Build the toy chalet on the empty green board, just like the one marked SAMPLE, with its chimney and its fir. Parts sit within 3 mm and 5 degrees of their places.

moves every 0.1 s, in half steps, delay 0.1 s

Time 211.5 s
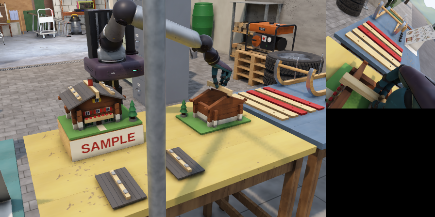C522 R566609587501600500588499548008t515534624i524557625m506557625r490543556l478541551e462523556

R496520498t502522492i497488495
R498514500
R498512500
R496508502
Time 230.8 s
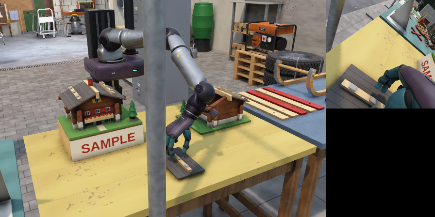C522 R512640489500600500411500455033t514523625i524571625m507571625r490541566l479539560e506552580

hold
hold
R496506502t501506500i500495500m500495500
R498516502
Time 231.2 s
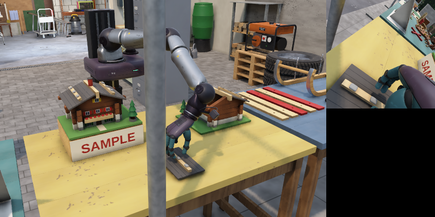C522 R512641489500600500411500455029t515525625i524569625m507569625r490541566l479539560e506553580

R498524502t500506500i500495500m500495500
R498526500t500505500i500495500m500495500
R496522500t500505500i500495500m500495500
R496516500t500505500i500495500m500495500
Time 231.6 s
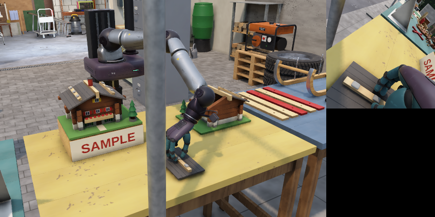C522 R512645489500600500411500455017t515531625i524563625m507563625r490541566l479539560e505556579

Rt500505500i500495500m500495500
Rt500500499i500495500m500495500
Ri500495500m500495500
R498500502t500505498i499498499m499498499
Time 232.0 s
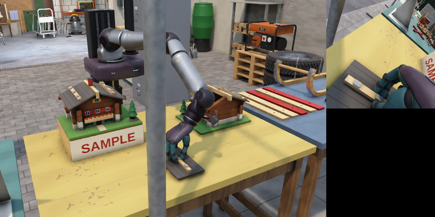C522 R512646489500600500411500455012t515531624i524558626m507558626r490541566l479539560e505556579

Rt501514497i499498499m499498498r500500497l500500498
Rt502520495i499496498m499496497
Ri499494498m500494497r500500497l501500497
Ri498492497m500492497r500500497l501501497
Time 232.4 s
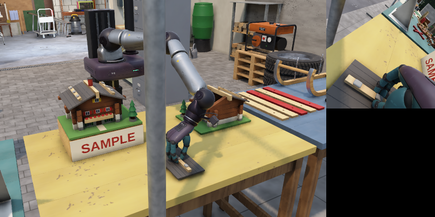C522 R512646489500600500411500454009t515535624i524559626m506560625r490540563l479539557e505556579

R496494500t501515495r500500497
R496484500r500500497l500500498
R498464504i499492497r500500497l500500498
R502440508500500498500
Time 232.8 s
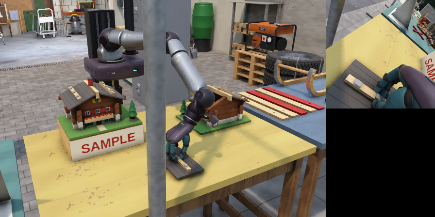C522 R512643489500600500411500455009t515535624i523559625m507559625r490540560l479540554e505555579

R510420524502500496500m499492496r500501497l500501498
R520408544504500490500
R534410570508500486500
R546418592510498482500r499501498l500501498
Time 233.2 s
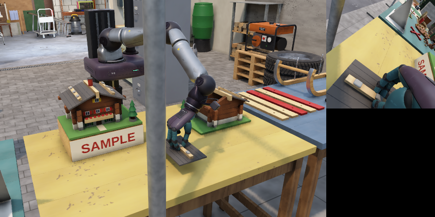C522 R516630495505600502411505455009t515535624i524559625m506559625r490541558l479540553e507542585

R554428606512498478500
R557434612514498476500
R559438614514500476500
R559438614514500476500
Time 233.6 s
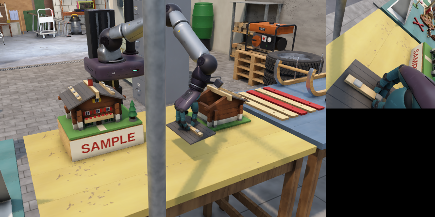C522 R528618515519598509413521455009t515535624i524559625m506559625r490542556l478541551e507525597

R559440612514500478500
R554444606512498478500
R544450590512498482500
R532460566508498486500
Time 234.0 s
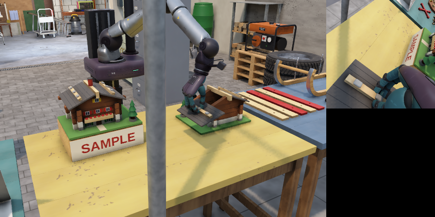C522 R537610531530594515417533456009t515535624i524559625m506559625r490542556l478541551e504513607

R518470540506500492500
R508482520
hold
hold
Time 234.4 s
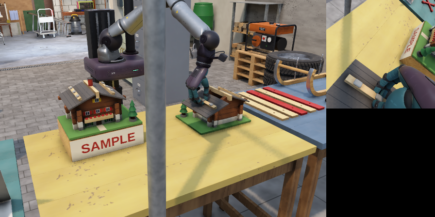C522 R539606536533593517418537457009t515535624i524559625m506559625r490542556l478541551e502510610

hold
B499501500
B494506500
B485515500
B474526500
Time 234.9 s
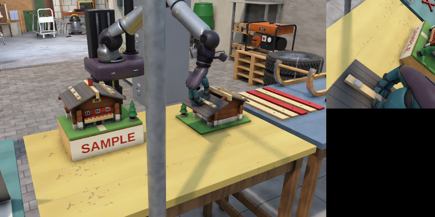C522 R540606537533593517418537457009t515535624i524559625m506559625r490542556l478541551e503509614

B465534500
B459539500
B458540500
B460538500
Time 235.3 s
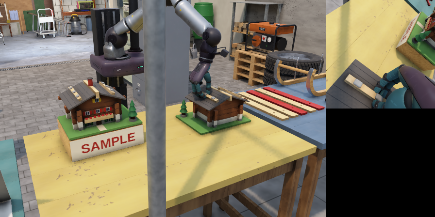C522 R546606559533593517418537457009t515535624i524559625m506559625r490542556l478541551e509509636

B465534501
B473526501
B483517500
hold
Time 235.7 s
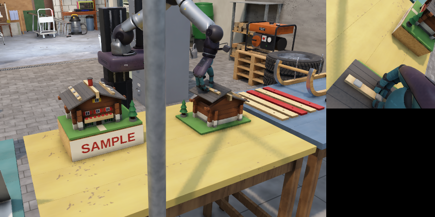C522 R552606578533593517418537456009t515535624i524559625m506559625r490542556l478541551e514510652

hold
hold
hold
hold
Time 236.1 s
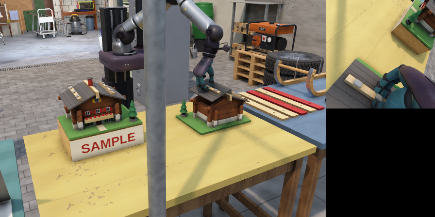C522 R551606577533593517418537457009t515535624i524559625m506559625r490542556l478541551e514510652

hold
hold
hold
R494504500
R490510502500498498500
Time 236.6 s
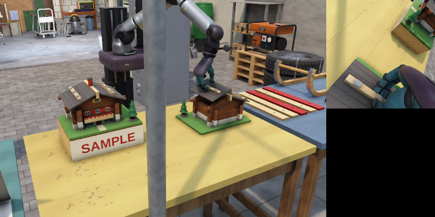C522 R552606578533593517418537457009t515535624i524559625m506559625r490542556l478541551e514510652

R488520502502498498500t500515495r500501500
R488526502
R490532500
R494534500
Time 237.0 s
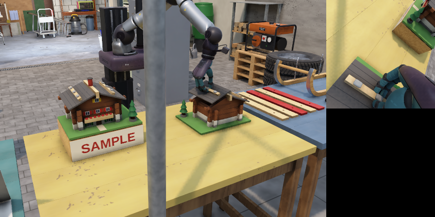C522 R550610578534592518419538456009t514535624i524559625m506559625r490543556l478541551e515510651

R496530502
R498524502
R500516502500500498500
R500512502
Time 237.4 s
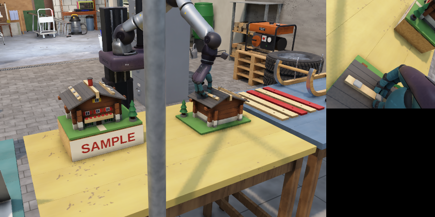C522 R550615578534592518419538456009t514535624i524559625m506559625r490543556l478541551e516513651

R498508502
R498506502
hold
R498500502
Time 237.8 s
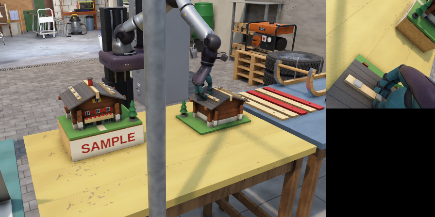C522 R551617578534592518419539456009t514535624i524559625m506559625r490543556l478541551e516513650

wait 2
Rt500507498i499496499m500496498
R498496502t499500500i500499500m500499500
Rt500498500i500502500m500502500
Rt500496500i500504500m500504500
Rt500494500i500507500m500506500r500499502l500499501
